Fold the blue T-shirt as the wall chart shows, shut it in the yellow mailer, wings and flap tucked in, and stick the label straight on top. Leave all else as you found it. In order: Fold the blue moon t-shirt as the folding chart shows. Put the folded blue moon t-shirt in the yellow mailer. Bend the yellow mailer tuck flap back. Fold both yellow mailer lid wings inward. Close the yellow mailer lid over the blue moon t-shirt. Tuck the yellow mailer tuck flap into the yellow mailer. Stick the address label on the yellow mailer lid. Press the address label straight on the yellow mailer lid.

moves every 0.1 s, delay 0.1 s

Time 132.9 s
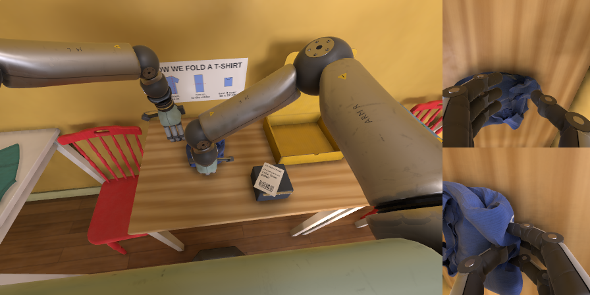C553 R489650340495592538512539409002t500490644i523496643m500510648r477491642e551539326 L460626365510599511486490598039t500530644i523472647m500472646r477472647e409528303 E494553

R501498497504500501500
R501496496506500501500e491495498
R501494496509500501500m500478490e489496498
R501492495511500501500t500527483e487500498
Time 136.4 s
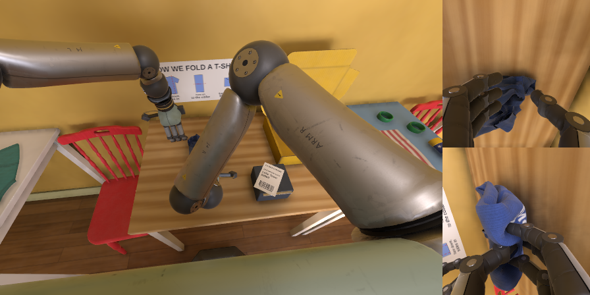C553 R490640336490562577508578438000t500495642i523500643m500512649r477493642e520536315 L460627365510599511486490598039t500530644i523472647m500472646r477472647e409528303 E494553

Ri500510501r500509501
Ri500511502r500511502
Ri500512502r500512503
Ri500512502r500512503
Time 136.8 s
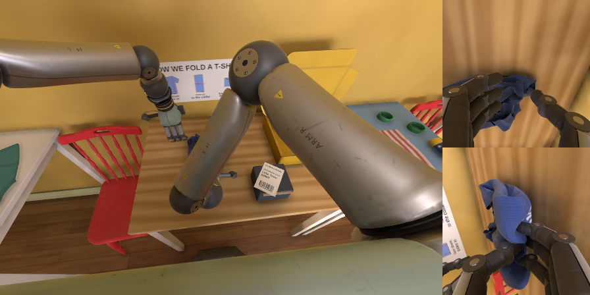C553 R490640336490562578508578438000t500500640i523510645m500515650r477502642e520537315 L460627365510599511486490598039t500530644i523472647m500472646r477472647e409528303 E494553

Ri500511501r500513502
Rr500513502
Rr500512502
hold
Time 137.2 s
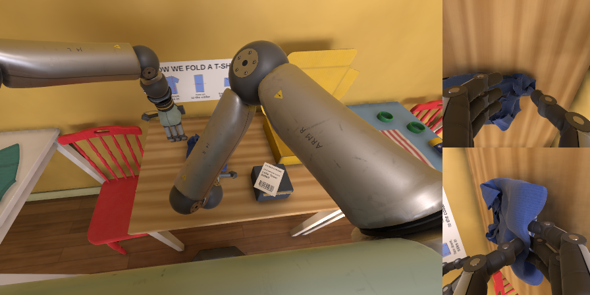C553 R490640336490562578508578438000t500502639i523523646m500515650r477517645e520537315 L460627365510599511486490598039t500530644i523472647m500472646r477472647e409528303 E494553

hold
hold
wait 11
L504499499501500500500t500502500i500498500m500498500r500498500
R501500499 L507499499t500505500i500495500m500495500r500495500
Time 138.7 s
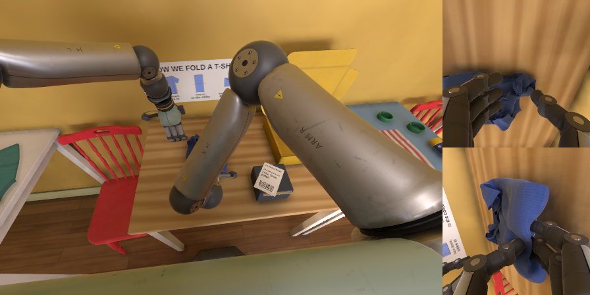C553 R490640336490562578508578438000t500503638i523525646m500516650r477524647e520537315 L460626365510599511486490598039t500530644i523472647m500472646r477472647e409528303 E494553

L511499499501500500500t500509500i500491500m500491500r500492500
R501500498 L515499500502500500500t500511500i500489500m500489500r500490500
L520499500503499500500t500512500i500488500m500488500r500488500
L522499499503499501500t500513500i500488500m500488500r500488500
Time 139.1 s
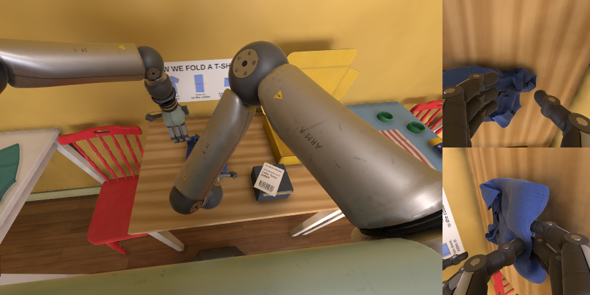C553 R490641336490562578508578438000t500503638i523525646m500516650r477524647e520537315 L464627366510599513486488598053t500536645i523465647m500465646r477465647e411528304 E494553

R501500499499500500500 L525500499503500501500t500513500i500488500m500488500r500488500
L527500500504500501500t500512500i500489500m500489500r500489500
R501500499 L527500500504500501500
R501500499499500500500 L526500499503500501500
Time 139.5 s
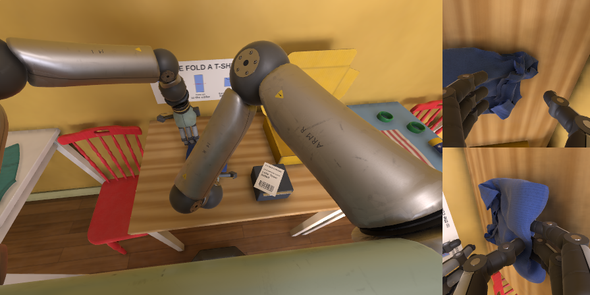C553 R490641336490563577508578438000t500503638i523525646m500516650r477524647e520537315 L475627366509598518485483597081t500550645i523451647m500451647r477451647e417528307 E494553

L524501499502499502500
R501500499 L523501499502500502500e524499506
L522501499502500502500
R501500498499500500500 L520501499
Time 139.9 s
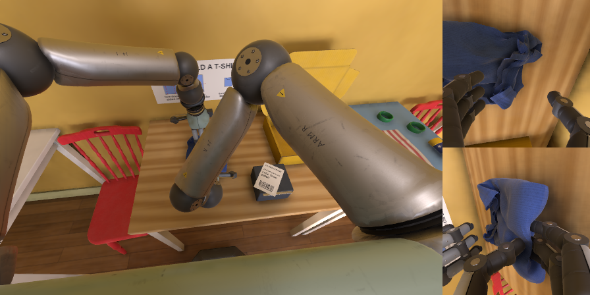C553 R490641336490564576508577437000t500503638i523525646m500516650r477524647e521537315 L485627366506597522485480597089t500554645i523447647m500447647r477447647e426529309 E494553

L519505498500500502500
R500500499 L518509498500500504500
L517514498500500505500
R501500499499500500500 L515518497500500505500
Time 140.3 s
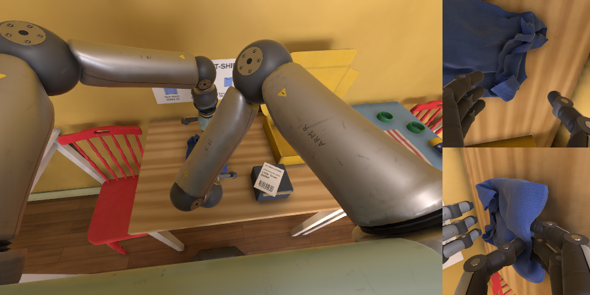C553 R490642335490565576508576436000t500503638i523525646m500516650r477524647e521537316 L494631366501598522486478597089t500554645i523447647m500447647r477447647e440531312 E494553

L511518497500500503500
R500500499 L507517498500500502500
R500500498 L504516498
R500500498 L502513499
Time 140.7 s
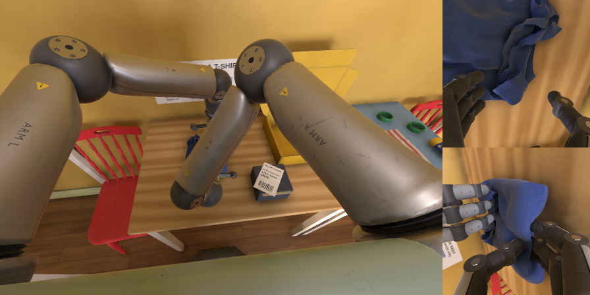C553 R489642335490565575508576435000t500503638i523525646m500516650r477524647e522537316 L498639366497598521487478597089t500554645i523447647m500447647r477447647e446536313 E494553

R500500498499500500500 L501510499
L500507499
L500505499
L500504499
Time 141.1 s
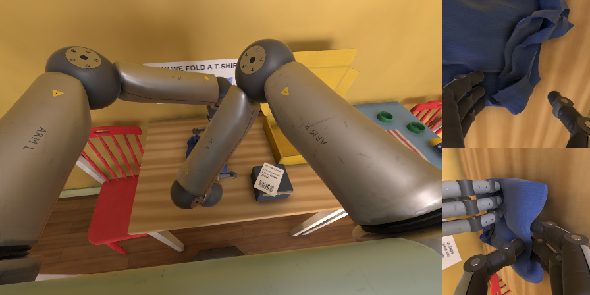C553 R490642335490566574508575434000t500503638i523525646m500516650r477524647e522536316 L499643366497598522487478597089t500554645i523447647m500447647r477447647e447539314 E494553

hold
hold
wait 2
L500500500
L500501500
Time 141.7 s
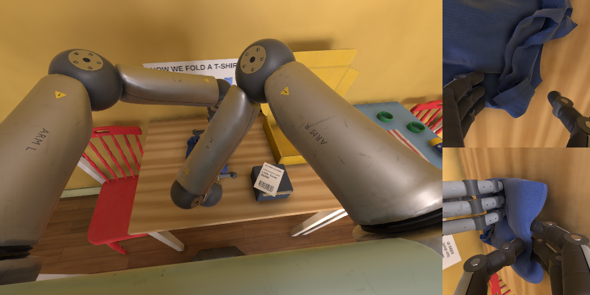C553 R490642335490566574509575434000t500503638i523525646m500516650r477524647e522536316 L499644366497598522487478597089t500554645i523447647m500447647r477447647e447539314 E494553

L499502500
L499502501
L499501502r500500499
L499501503
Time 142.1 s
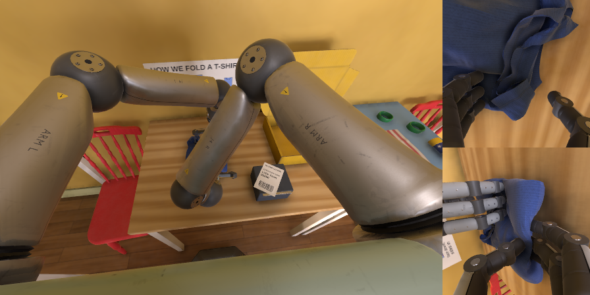C553 R490642335490566574509575435000t500503638i523525646m500516650r477524647e522536316 L498645366497598521487478597090t500554645i523447647m500447646r477447647e447540314 E494553

L499500505
L499500506
L499500506
L499500507m500501500
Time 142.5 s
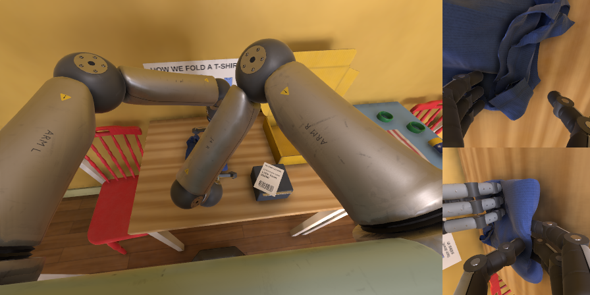C553 R490642335490566574509575435000t500503638i523525646m500516650r477524647e522536316 L498646369497598521487479597090t500554645i523446647m500446646r477447646e448541314 E494553

L500500508
L500500508i500501500r500500501
L500500508m500502500
L499499508i500502500m500503501r500501501
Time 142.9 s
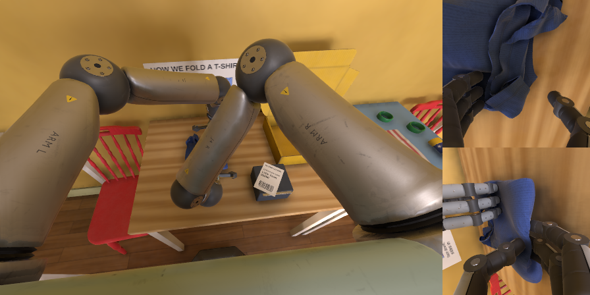C553 R490642335490566574509575435000t500503638i523525646m500516650r477524647e522536316 L497646373497598521487479597091t500554645i523446647m500446646r477445646e450542314 E494553

L499499507
R500499499 L499499507
L499499507r500502500
L499499507m500502500r500502500
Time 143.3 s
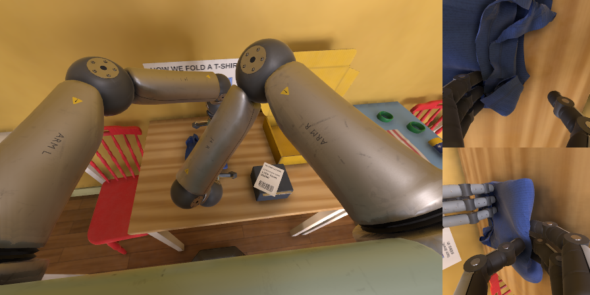C553 R490642335490566574509575434000t500503638i523525646m500516650r477524647e523536316 L497645376497598521487479597089t500554645i523447647m500447647r477446647e452543314 E494553

L499498508m500502500r500503500
L499497508
L500497506i500500499
L500498505i500499500
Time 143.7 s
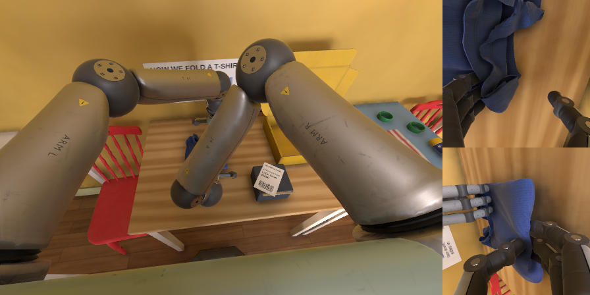C553 R490642335490566574508575434000t500503638i523525646m500516650r477524647e522536316 L496645380497598521487478597089t500555645i523447647m500448647r477448647e453543314 E494553

L499498503i500499500
L499498501r500499500
Lm500499500
L500499500
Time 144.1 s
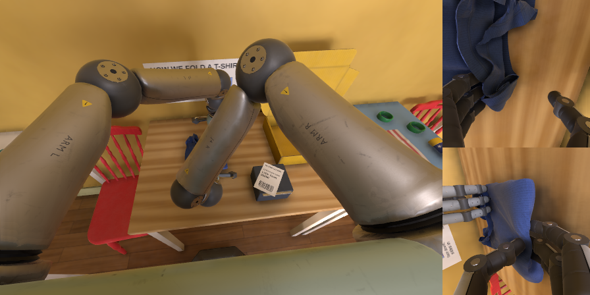C553 R490642335490566574509575434000t500503638i523525646m500516650r477524647e522536316 L496644381497598521487478597089t500555645i523446646m500448647r477448647e454543314 E494553

hold
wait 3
R500499498 L499499500
R501499497 L498499501
R501499496 L498499502
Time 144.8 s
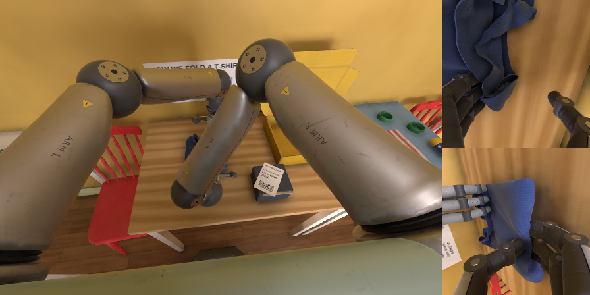C553 R490642335490566574509575435000t500503638i523525646m500516650r477524647e522536316 L496644382497598522487478597090t500555645i523446646m500447647r477447647e455544314 E494553

R500500495 L498499503
R500500495499500500500 L498500504
R501499496 L497500504
R501499496 L498499503
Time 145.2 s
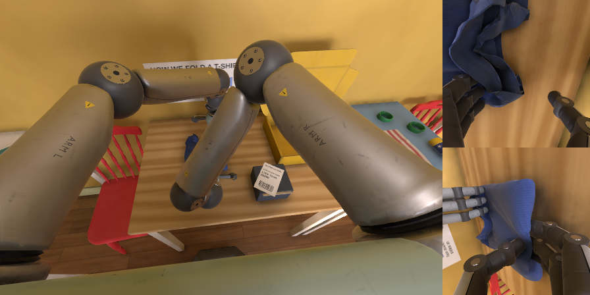C553 R490642334490567574509575434000t500503638i523525646m500516650r477524647e522537316 L495644383497598522487478597090t500555645i523446646m500447647r477447647e455544313 E494553

R500499495 L499499503
R500499495 L499499504
R501499496499500500500 L499499504
R501499496 L499499503
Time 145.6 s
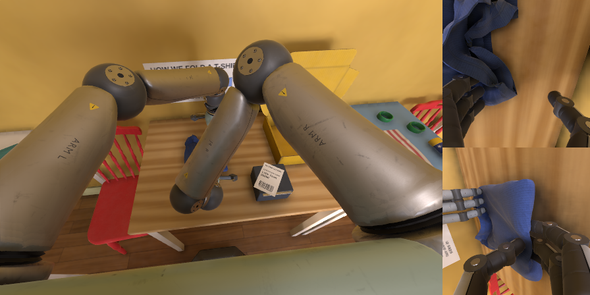C553 R490642332490567574509574434000t500503638i523525646m500516650r477524647e522537316 L494644386497598522487478597090t500555645i523446646m500447647r477447647e457545313 E494553

R501499496 L499500503
R500499495 L498500504
R500499495 L498500504
R500499496 L499499504
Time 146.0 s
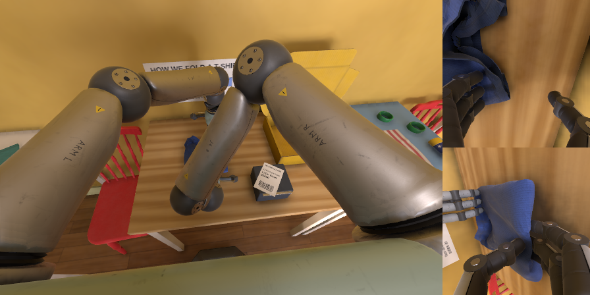C553 R490642331490567573509574433000t500503638i523525646m500516650r477524647e521537316 L493645388497598521487478597090t500555645i523446646m500447647r477447647e458546313 E494553

R501499496499500499500 L500500503
R501499496 L499500503
L499500502
R500500498
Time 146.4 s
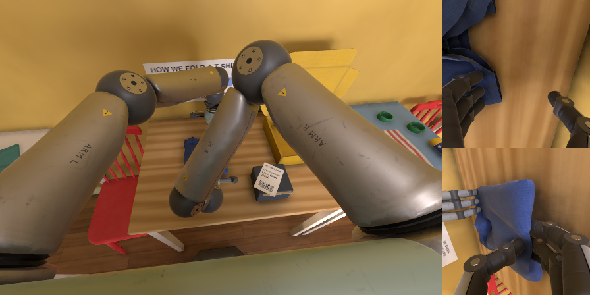C553 R490642330491568572509573432000t500503638i523525646m500516650r477524647e521537315 L493645390497598522487478597090t500555645i523446646m500447647r477447647e461548313 E494553

hold
R501499498 L500499499
hold
hold
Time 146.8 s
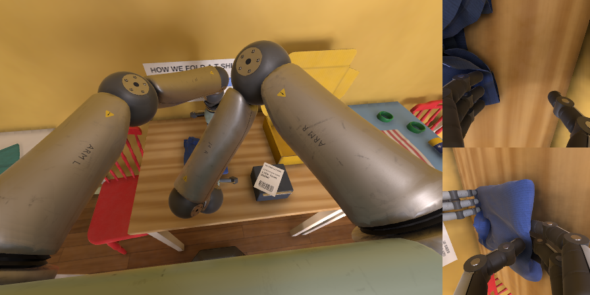C553 R490642330491568572509573432000t500503638i523525646m500516650r477524647e521537315 L493645390497598522487478597090t500555645i523446646m500447647r477447647e461548313 E494553

hold
hold
hold
L499499497
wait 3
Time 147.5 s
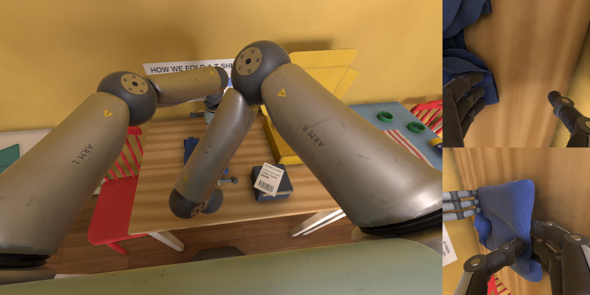C553 R490642329491568572509573432000t500503638i523525646m500516650r477524647e520537315 L493645390497598522487478597090t500555645i523446646m500447647r477447647e461548313 E494553

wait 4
L500496498
L500493498
L499489497
L498486496
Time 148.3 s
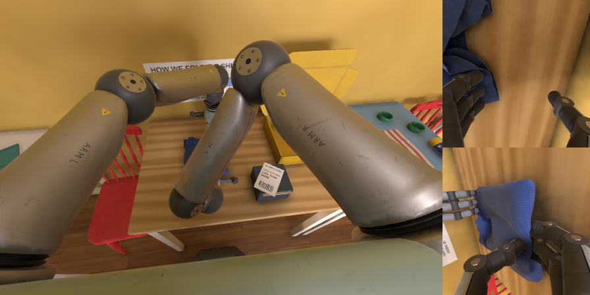C553 R490642329491568572509573432000t500503638i523525646m500516650r477524647e520537315 L493643390497598522487478597090t500555645i523446646m500447647r477447647e460547313 E494553

L498483495
L497482493
L494483491
L492486488
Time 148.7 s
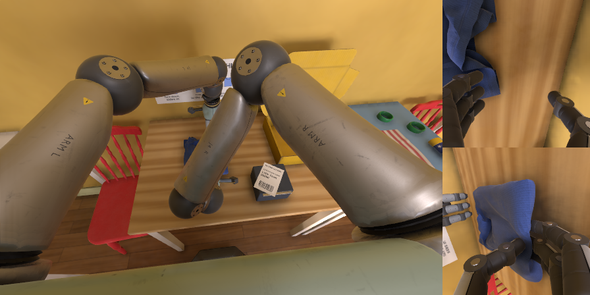C553 R490642329491568572509573432000t500503638i523525646m500516650r477524647e520537315 L492636388497598522487478597090t500555645i523446646m500447647r477447647e456541313 E494553

L488487486e478492501
L485487483
L483489481
L482491479
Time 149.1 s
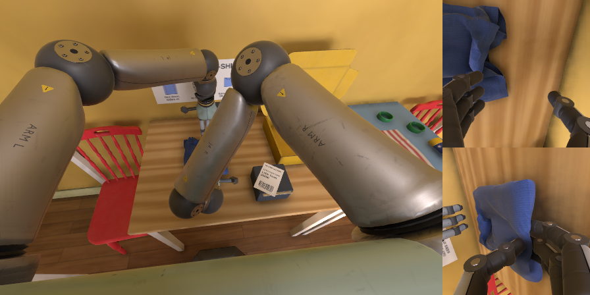C553 R490642329491568572509573432000t500503638i523525646m500516650r477524647e521537315 L486631382497598522487478597090t500555645i523446646m500447647r477447647e445536313 E494553

L482492478
L483493478
L485496478
L487498479
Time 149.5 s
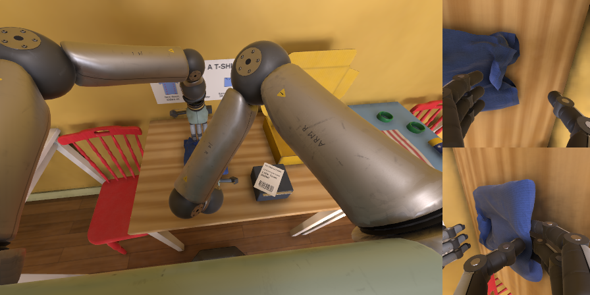C553 R491642330491568572509573432000t500503638i523525646m500516650r477524647e521537315 L478628371497597522487478597090t500555645i523446646m500447647r477447647e429531310 E494553

L489501479
L492503481
L494503483
L496503486
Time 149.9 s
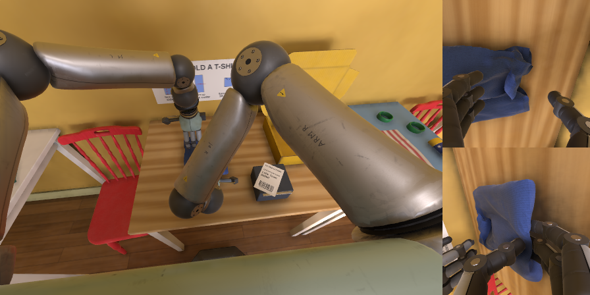C553 R491642330491568572509573432000t500503638i523525646m500516650r477524647e521537315 L474629364497598522487478597090t500555645i523446646m500447647r477447647e423530309 E494553

L498503490
L498502493
hold
L501500498
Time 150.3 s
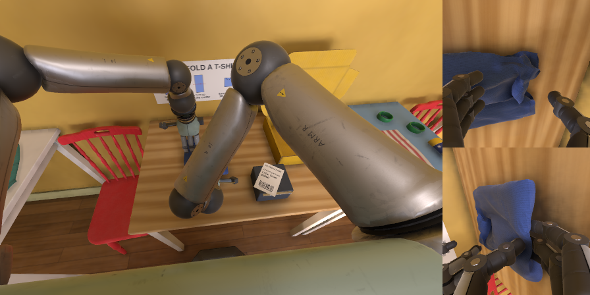C553 R491642330491568572509573432000t500503638i523525646m500516650r477524647e521537315 L473630361497598522487478597090t500555645i523446646m500447647r477447647e419531308 E494553

hold
hold
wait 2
L501499500
hold
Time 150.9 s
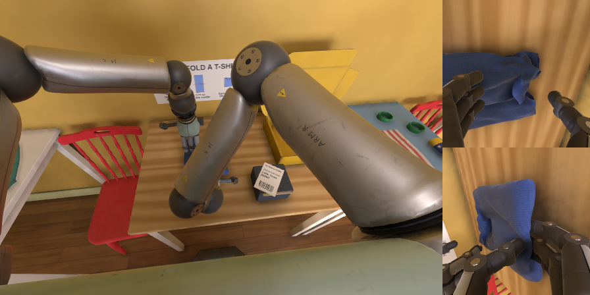C553 R491642330491568572509573432000t500503638i523525646m500516650r477524647e521537315 L473631360497598522487478597090t500555645i523446646m500447647r477447647e419531308 E494553

hold
L501499499
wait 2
L502501500
L503503500
L503507501
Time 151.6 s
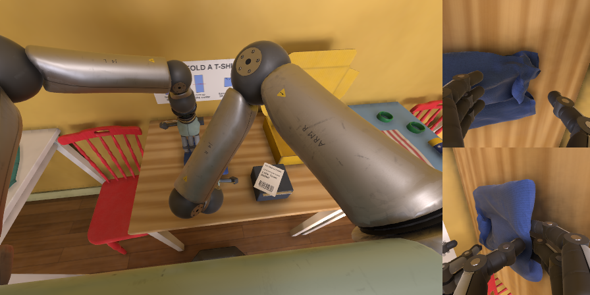C553 R491642330491568572509573432000t500503638i523525646m500516650r477524647e521537315 L474631361497598522487478597090t500555645i523446646m500447647r477447647e420531308 E494553

L504509503
L505511504e510506504
L505513504
L505513505
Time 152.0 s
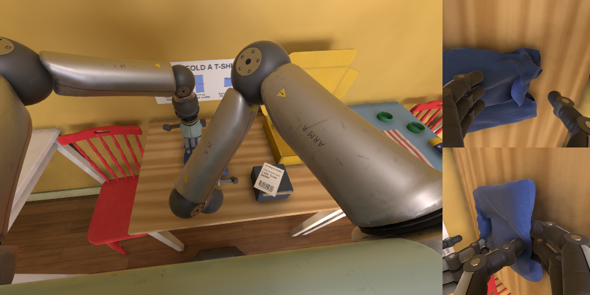C553 R491642330491568572509573432000t500503638i523525646m500516650r477524647e521537315 L475636363497598522487478597090t500555645i523446646m500447647r477447647e423534310 E494553

L505512505
L504510506
L503509506
L502507506
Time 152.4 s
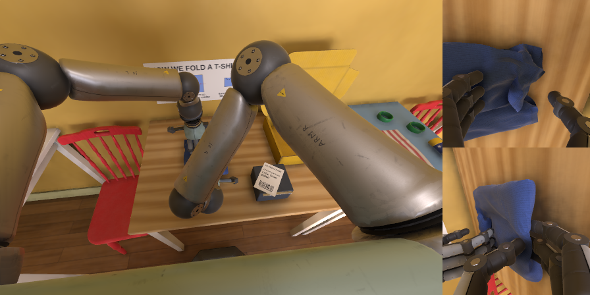C553 R491642330491568572509573432000t500503638i523525646m500516650r477524647e521537315 L477641365497598521487478597090t500555645i523446646m500447647r477447647e426537311 E494553

L501506507
L501506507
L501505507
L500503508i500501500
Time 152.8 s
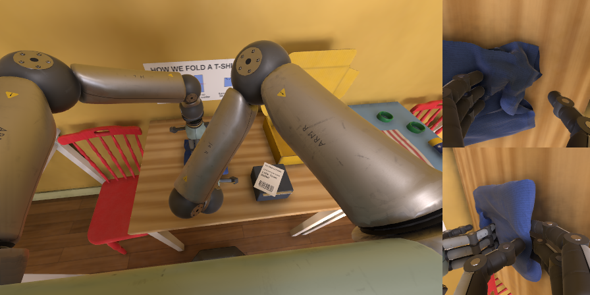C553 R491642330491568573509573432000t500503638i523525646m500516650r477524647e521537315 L477644368497598521487478597090t500555645i523446646m500447647r477447647e428540312 E494553

L500501509
L500500509
L500499510
L499498510
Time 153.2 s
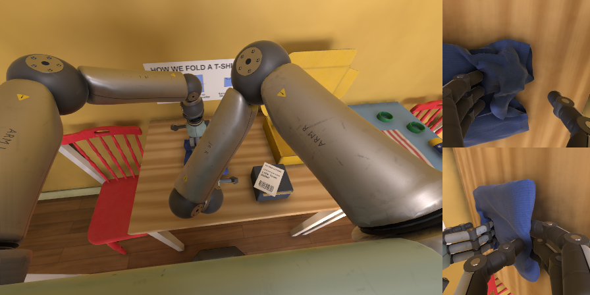C553 R490642330491568573509573432000t500503638i523525646m500516650r477524647e521537315 L477645373497598521487478597090t500554645i523446646m500447647r477447647e431541313 E494553

L498498510
L498499510
L498499510i500502501
L497498510
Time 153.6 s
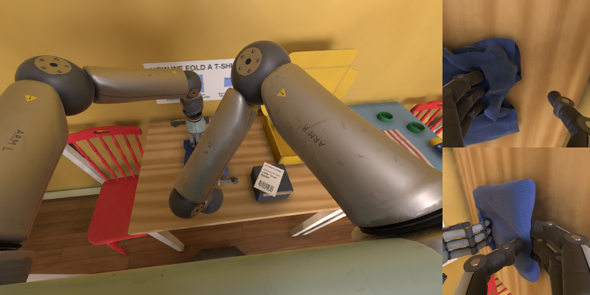C553 R491642330491568572509573432000t500503638i523525646m500516650r477524647e521537315 L476645377497598521487478597090t500554645i523446646m500447647r477447647e433542313 E494553

L497498509
L498499508i500500499
L498499509i500500499
L498499509
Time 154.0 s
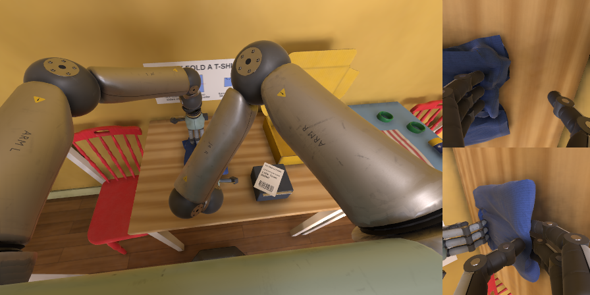C553 R491642330491568572509573432000t500503638i523525646m500516650r477524647e521537315 L474645382497598521487478597090t500554645i523448647m500447647r477447647e435543313 E494553

L498499508i500499500
L498499508
L498500507
L498500506
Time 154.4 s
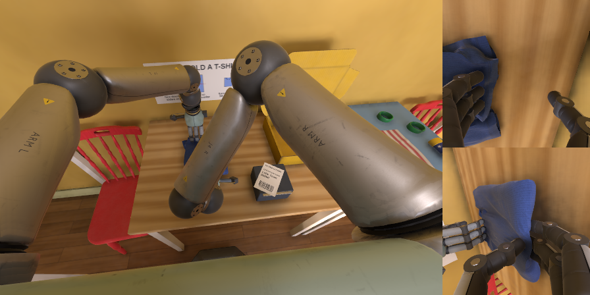C553 R490642329491568572509573432000t500503638i523525646m500516650r477524647e521537315 L473645387497598521487478597090t500554645i523447646m500447647r477447647e438544314 E494553

L498500505
L499500503
L500499501
L500499500
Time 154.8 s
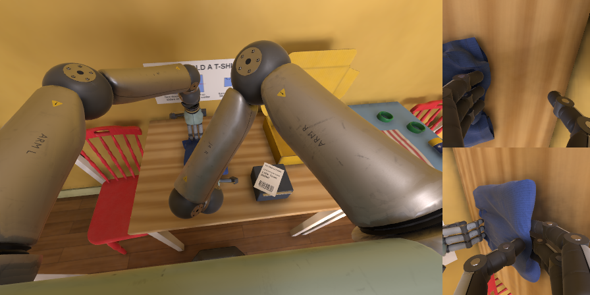C553 R490642329491568572509573432000t500503638i523525646m500516650r477524647e521537315 L472645389497598521487478597090t500554645i523447646m500447647r477447647e440545314 E494553

hold
hold
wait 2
L501495499
L500491498
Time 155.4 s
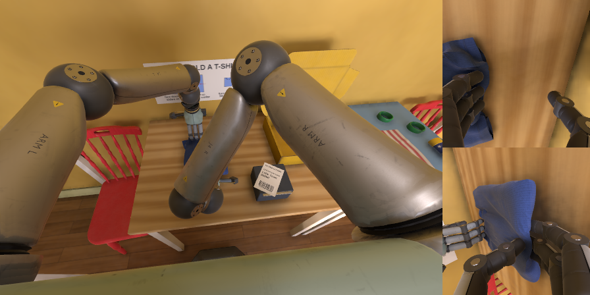C553 R490642329491568572509573432000t500503638i523525646m500516650r477524647e521537315 L472645389497598522487478597090t500554645i523447646m500447647r477447647e440545314 E494553

L500486497
L499482497
L498478496
L498477494
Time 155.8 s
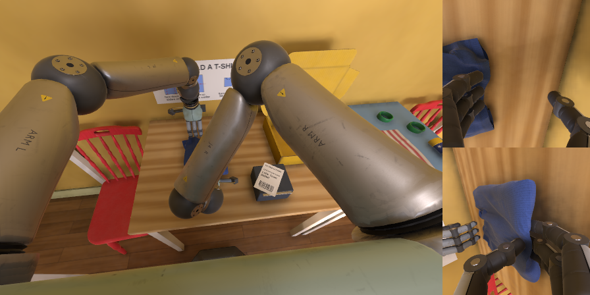C553 R490642329491568572509573432000t500503638i523525646m500516650r477524647e521537315 L472637388497598522487478597090t500554645i523447646m500447647r477447647e437540313 E494553

L497477491500500499500
L495478488
L493479485500500499500e482483494
L492479482500500498500e479483493
